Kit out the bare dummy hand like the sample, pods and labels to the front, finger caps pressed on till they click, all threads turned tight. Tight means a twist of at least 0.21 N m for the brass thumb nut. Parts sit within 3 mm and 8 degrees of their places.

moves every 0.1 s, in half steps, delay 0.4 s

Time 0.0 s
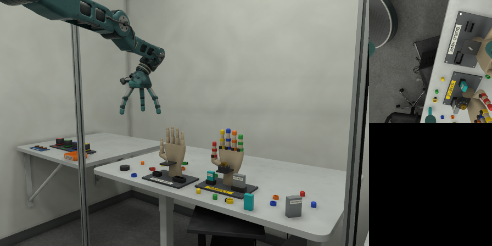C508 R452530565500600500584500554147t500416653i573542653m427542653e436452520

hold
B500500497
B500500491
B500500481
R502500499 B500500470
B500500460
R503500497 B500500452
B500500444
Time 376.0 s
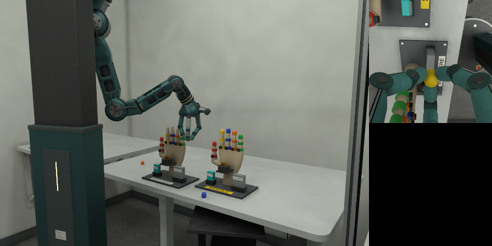C508 R501559577497600499409497458013t500486652i513508652m487508652e427529563

R439494581502468501500
R449504559502474501500
R464514540501482502500
R480520523501490502500
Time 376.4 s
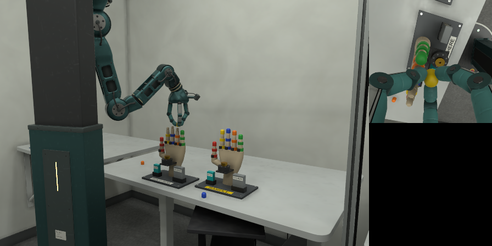C508 R489548598501600498423500436013t500486652i513508652m487508652e426529567

R493522511
R498516501
hold
hold
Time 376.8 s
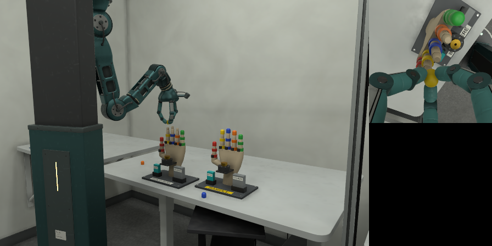C508 R478548611501600499436500423013t500486652i513508652m487508652e422530569

hold
R502500499t500516491i479488486m522488485
R504502499t500525485i469483476m532482475
R504506499t500526483i468482474m533481473
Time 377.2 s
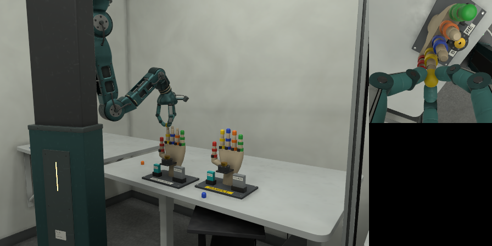C508 R477551612500600499437499422013t500486652i513508652m487508652e420530568

R502510499i469482475
R500516500t500525484
R500518500
R500520500
R500520500
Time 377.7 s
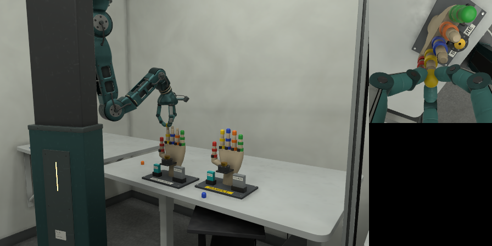C508 R478552612500600499437499422011t500487651i513507651m488507652e421530567

R500518500
R500524500
R500526500
R500528500
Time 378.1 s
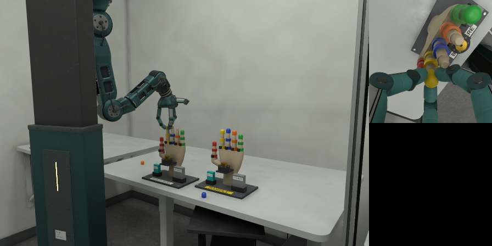C508 R477555612500600499437500422011t500487651i513507651m488507652e419530566

hold
hold
R500518500
R500510500t500519489i476486484m525485483
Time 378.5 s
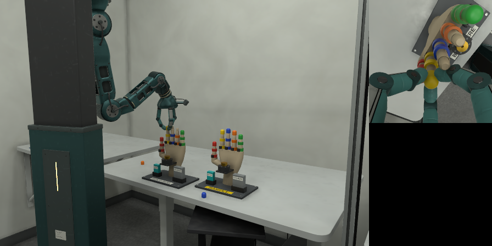C508 R477556612501600500437501422011t500487651i513507651m488507651e418530566

R500506500t500507497i491495496m509495496
R502502499t500499500i499500500m500500501
R500500500t500499500i501500500m499500500
R500502500t500499499m499500499
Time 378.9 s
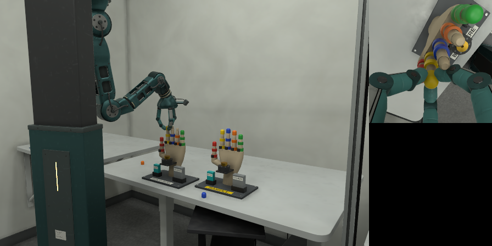C508 R477555612501600500437501422011t500487651i513507651m488507651e418530566

Ri500500499
hold
hold
hold
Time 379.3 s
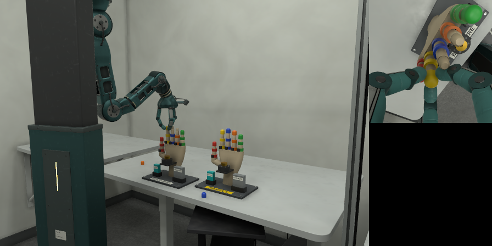C508 R477555612500600499437500422016t500485652i515508652m486508652e419530566

hold
R500486500
R500472500t500497501i502501500m498501500
R500460500t500494501i505503500m496502500
R503460497t500494501i505503501m495503501
R514466485500504500500t500496501i503502501
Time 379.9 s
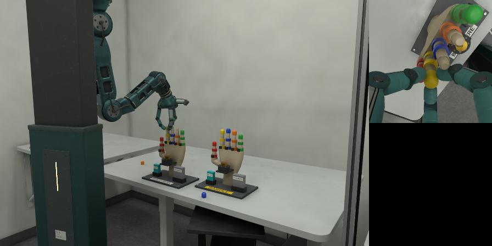C508 R477555611500600499437499422016t500484651i515509651m485509651e419530566

R529480470500512500500m498501501
R547494448498520499500i500500501
R562506427498526499500i500500501
R569518410498532499500
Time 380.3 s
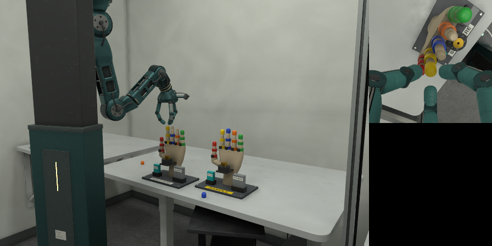C508 R478547611500600499437500422027t500479652i519511651m481511652e422530568

R572528399498536499500
R569542398498536499500
R566554399498536501500
R560570407496536501500
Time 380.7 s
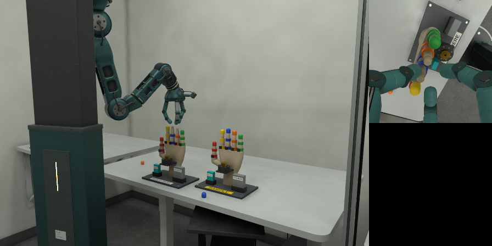C508 R488547599501600499426500433029t500478652i520511653m480512652e426529568

R553582411497534503500
R546592415499532502500
R540596417501530502500
R534600419502528499500
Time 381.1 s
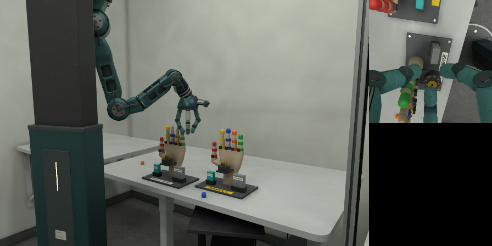C508 R502556579499600498411498454029t500478652i520511653m480512652e429529564

R528600420501526498500
R520598421501526496500
R515592426500524494500
R507582439500518492500
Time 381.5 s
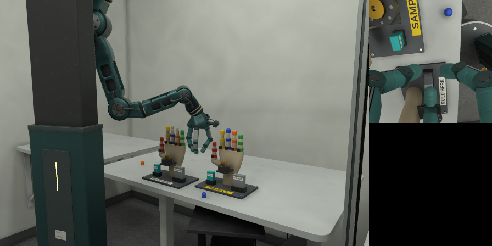C508 R512575561496600498403495475029t500478652i520511653m480512652e432528560

R502568458498512494500
R499548477499508496500
R500530492
R499514498
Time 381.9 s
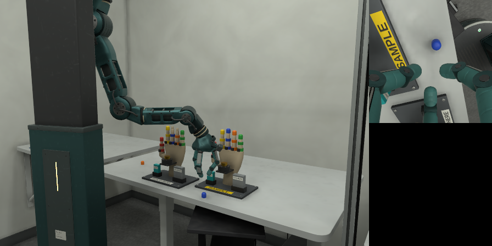C508 R516594545498600501400498492029t500478652i520511653m480512652e435527556

hold
hold
hold
R498512501
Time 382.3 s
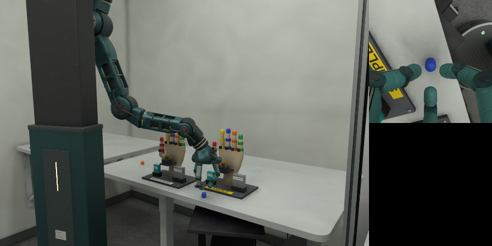C508 R516603541500600500400500497029t500478652i520511653m480512652e437526554

R500522500
R500532500
R502536499499500498500
R500530500
R500520500
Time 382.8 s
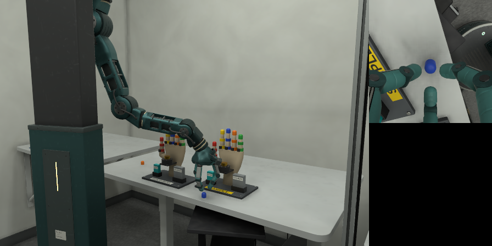C508 R516605541500600500400500497029t500478652i520511653m480512652e437526554

R500508500
hold
R500500500
Rt500505500i495497500m504498500
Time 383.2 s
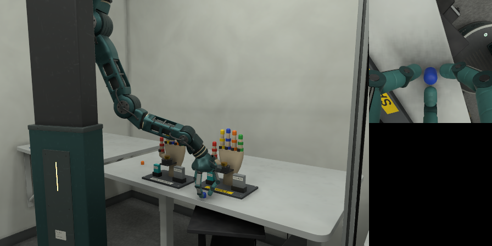C508 R516611541500600500400500497029t500478652i520511653m480512652e440525554

hold
Rt500505500i495497500m504497500
Rt500505500i495497500m505497500
Rt500505500i495497500
Rt500501500i497498500m502499500
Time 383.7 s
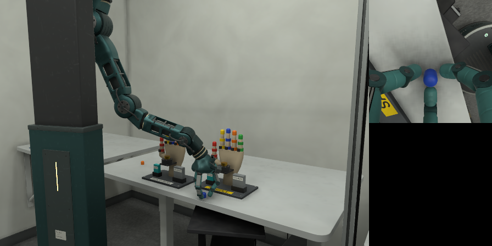C508 R516612541501600500400501497027t500479652i519511653m481511653e440525553

Rt500504498i494497497m506497497
Rt500508496i489494493m511494494
Rt500511494i485492490m514492491
Ri486492491
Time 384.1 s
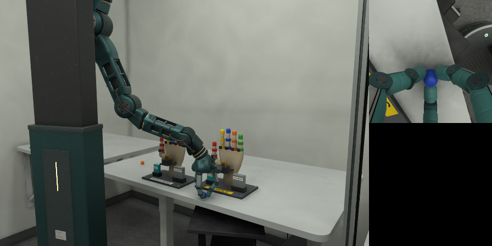C508 R516612541501600500400501497016t500484653i514508654m485509653e440525553

hold
Rm513492493
hold
hold
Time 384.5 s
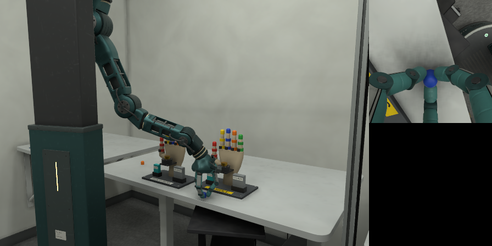C508 R516612541501600500400501497013t500485652i512507652m486508652e440525553

R500492500
R501480502
R500464513500496500500
R499448525502492499500
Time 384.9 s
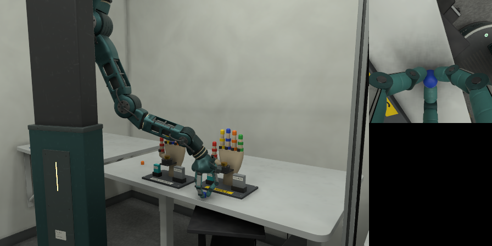C508 R516612541501600500400501497013t500485652i512507652m486508652e440525553

R497428547502486499500
R492414565504480501500
R484406578504474501500
R472406581504472501500
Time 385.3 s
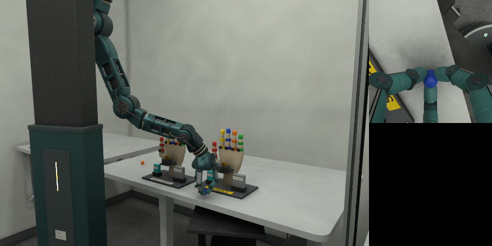C508 R516608542501600500400501496013t500485652i512507652m486508652e438526554

R463406584502470499500
R456406582502468499500
R449408582501466502500
R445410581499464502500
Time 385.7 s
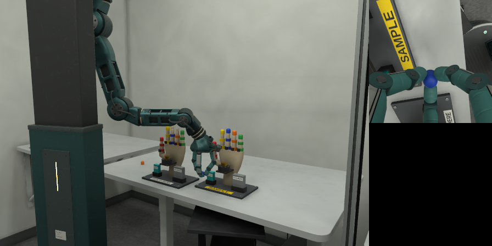C508 R514591554501600502401501483013t500485652i512507652m486508652e431528558

R441412580498462501500
R440414577498462501500
R441418580496460501500
R445424588497458503500
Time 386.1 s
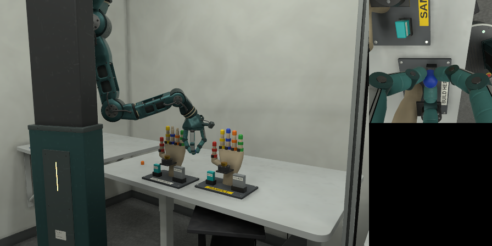C508 R506572570501600503408502462013t500485652i512507652m486508652e424530561

R452442590499458502500
R461462587501462502500
R471484571501468502500
R478502553501478502500
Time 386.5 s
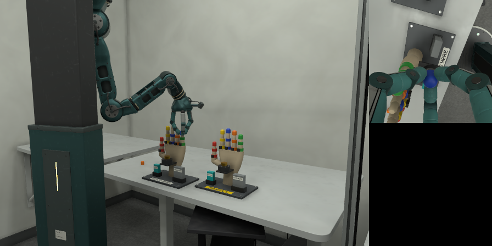C508 R493554586502600500421501438013t500485652i512507652m486508652e423530563

R488516531501488502500
R495522512
R498516501
R500508500
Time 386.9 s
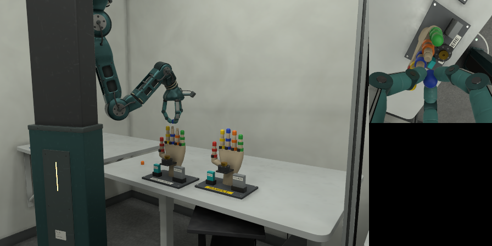C508 R485546603501600499440500420013t500485652i512507652m486508652e426529568

hold
hold
R502500499t500513493i484491490m516490490
R503502497t500521488i474485481m526484482
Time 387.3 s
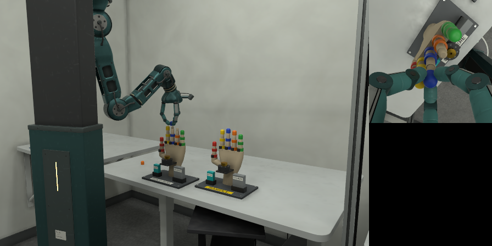C508 R483549607500600499444499417013t500485652i512507652m486508652e425529568

R501506498t500526484i468482474m532481475
R500510500t500526483i468481473m532481474
R500514500
R500516500m531481475
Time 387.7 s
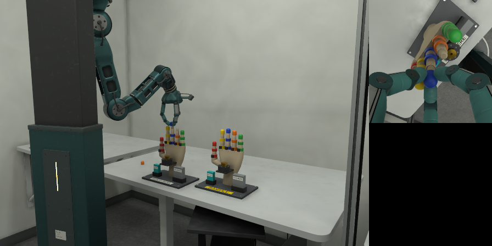C508 R483549607500600499444500417012t500486652i512507652m486508652e425529568

R500518500t500525484m531481475
R500520500
R500518500
R500522500
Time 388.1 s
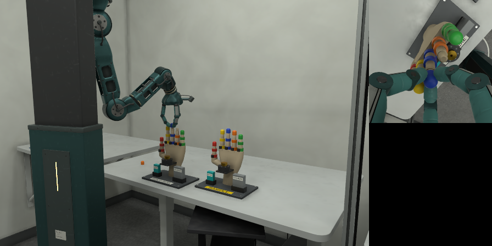C508 R483552607500600499444499417011t500487651i512507652m487508651e424529567

R500526500
R500528500499498502500
hold
hold
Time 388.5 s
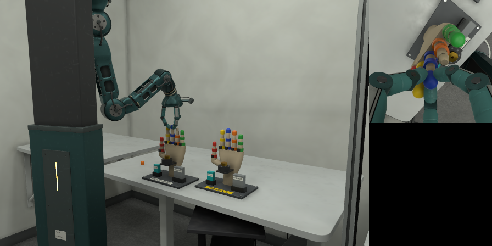C508 R483553607501600500444501417011t500487651i512507651m487508651e423530567

R498516501
R498508501t500519489i475485482m525485483
R500504500t500507497i491495496m509495496
R500500500t500499500i499500500m500500501
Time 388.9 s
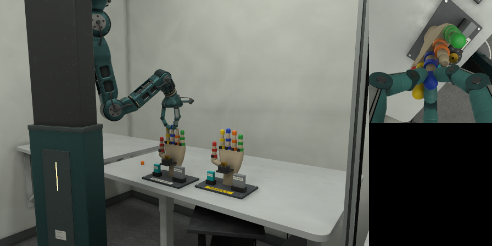C508 R483554607502600500445501416011t500487651i512507651m487508651e422530567

Rt500499500i501500500m499500500
Rt500499499i501500499m499500499
hold
hold
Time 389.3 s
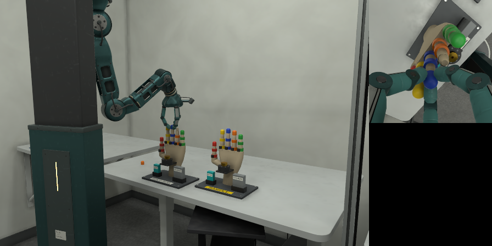C508 R483553607500600500445500416013t500486651i512507652m486508652e423530567

R500500500
hold
hold
R500486500
R500470500t500497500i502501500m498501500
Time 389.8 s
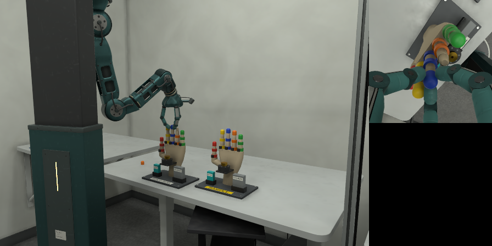C508 R483553607500600499445500416017t500484651i514508651m485509651e423530567

R499460504t500494501i505503500m496502500
R499462511500498500500i505503501m496502501
R497478526501494502500
R495498545501490502500i502501501
R488522571501486504500t500499501
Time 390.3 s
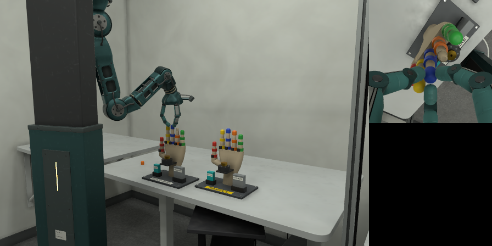C508 R483550607500600499445500416019t500482651i515509651m484509651e424529568

R481538591501482504500
R468554603501480504500
R458566604501480502500
R448576599500480500500
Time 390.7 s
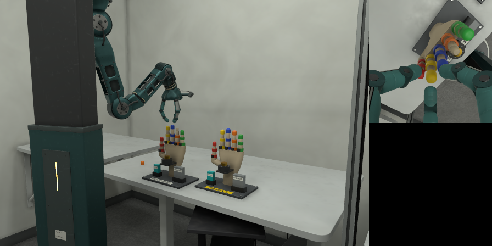C508 R482546613500600500449499414027t500478652i519511652m481511652e428528571

R440582591502480499500
R431588581502480499500
R424592575500480500500
R420592568499478498500
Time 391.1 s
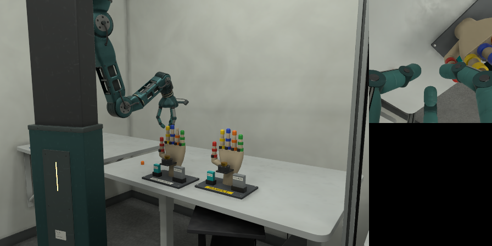C508 R475558634497600499462498408028t500477653i519511652m481511652e427528576

R418590562501478498500
R419590556504480499500
R421588549506482498500
R433578535506486498500
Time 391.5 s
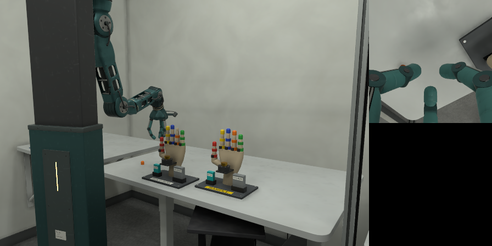C508 R461576650497600497476497403028t500477653i519511652m481511652e423528579

R450566521506490498500
R472548511
R489530503502498499500
R498514501
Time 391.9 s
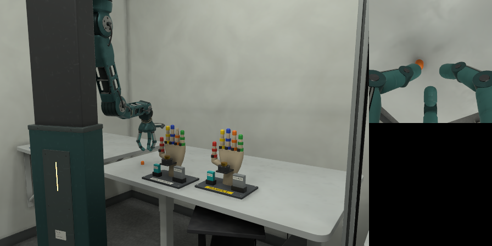C508 R444594661499600498489498401028t500477653i519511652m481511652e420527583

hold
hold
hold
R498510501
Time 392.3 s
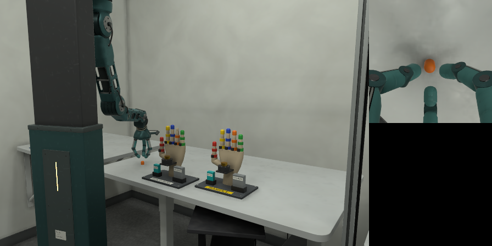C508 R439603663500600500493500400028t500477653i519511652m481511652e418527585

R498522501
R498534501
R498538501
R498530501
R498518501
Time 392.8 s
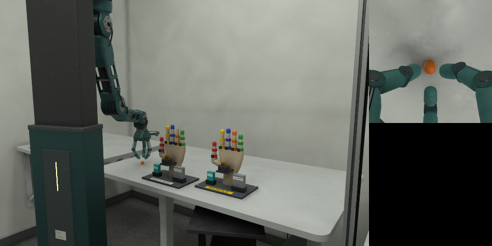C508 R439605663500600500493500400028t500477653i519511652m481511652e418527586

R500510500
hold
hold
Rt500503500i498499500m502499500
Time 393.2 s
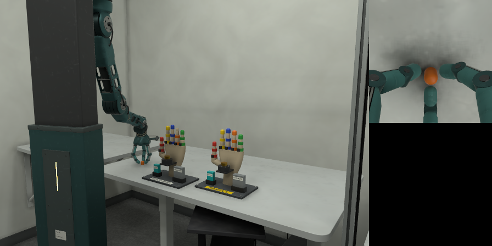C508 R439611664500600500493500400028t500477653i519511652m481511652e419526589

Rt500505500i496498500m504498500
Rt500505500
Rt500505500i496497500m504498500
Rt500505500i496498500m504498500
Rt500505500i496497500m504498500
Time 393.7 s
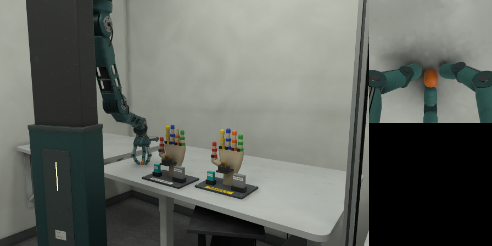C508 R439612664500600500493500400026t500479653i519511652m482511652e419525589

Rt500501499i498499499m501499499
Rt500505497i493496496m506497496
Rt500509495i488493493m511494493
Rt500511495i486492492m513492493
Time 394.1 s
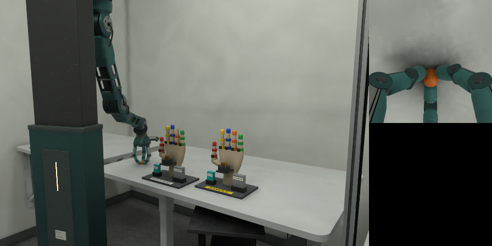C508 R439612664500600500493500400016t500484653i515508653m485508653e419525589

hold
Ri487493493
hold
hold
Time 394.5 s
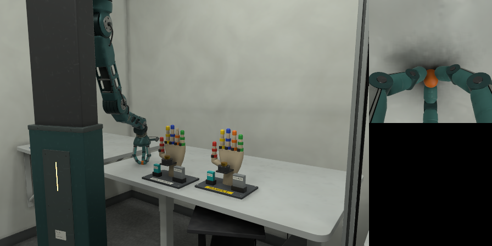C508 R439612664500600500493500400013t500486652i513508652m487508651e419525589

R500492500
R502482499
R512464492499504502500
R526450484497506503500
R548434467495510506500
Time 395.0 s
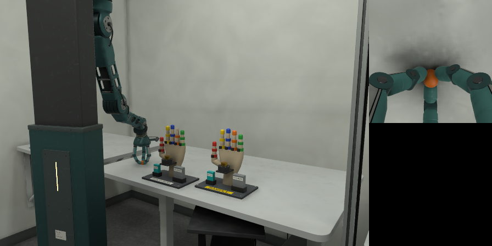C508 R439612664500600500493500400013t500486652i513508652m487508651e419525589

R567424451494512508500
R578418441497516509500
R579416437498516507500
R577414437498514507500
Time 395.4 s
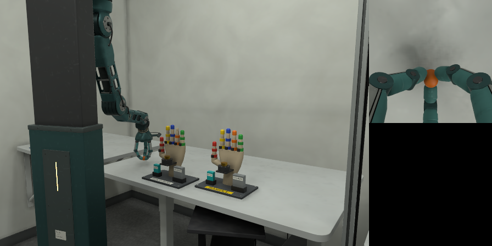C508 R442604661499600499490499401013t500486652i513508652m487508651e419526586

R573414436499514504500
R573412438501514502500
R570414435500516500500
R568412434500516500500
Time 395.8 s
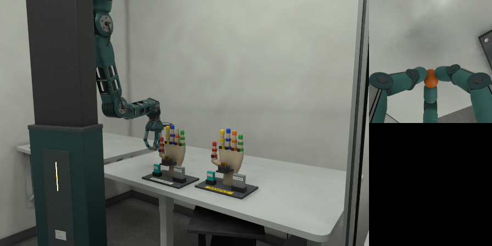C508 R458587649493600498479496402013t500486652i513508652m487508651e421528579

R564414429499516498500
R559418420501514496500
R553424413500514494500
R542434412498514494500
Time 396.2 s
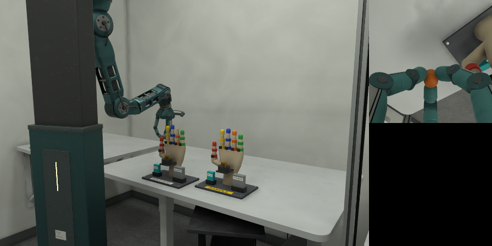C508 R472569636491600500469497405013t500486652i513508652m487508651e425528576

R533448417496512495500
R524464426496510493500
R517478438498508492500
R510496455
